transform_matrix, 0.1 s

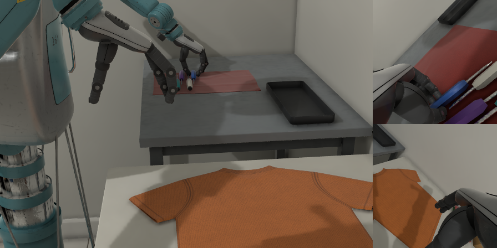R 332 -460 1073, 0 0 -100, 100 0 0, 96, tips 15 -12 123, 21 106 124, 4 106 125. L 501 441 835, 0 0 -100, -100 3 0, 16, tips 15 -32 123, 21 -62 124, 4 -64 124. Base. Camera 372 -1208 1330, 6 92 -38, 100 -7 -3
right matrix: 0.000 1.000 0.000 0.332 1.000 0.000 0.000 -0.460 0.000 0.000 -1.000 1.073; gripper: 0.096; thumb: 0.015 -0.012 0.123; index: 0.021 0.106 0.124; middle: 0.004 0.106 0.125
left matrix: -0.026 -1.000 -0.003 0.501 -1.000 0.026 -0.003 0.441 0.003 0.003 -1.000 0.835; gripper: 0.016; thumb: 0.015 -0.032 0.123; index: 0.021 -0.062 0.124; middle: 0.004 -0.064 0.124
base: 0.000 0.000 0.000

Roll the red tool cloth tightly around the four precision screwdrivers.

left matrix: -0.026 -1.000 -0.003 0.501 -1.000 0.026 -0.003 0.441 0.003 0.003 -1.000 0.844; gripper: 0.012; thumb: 0.015 -0.033 0.123; index: 0.021 -0.061 0.124; middle: 0.004 -0.064 0.125
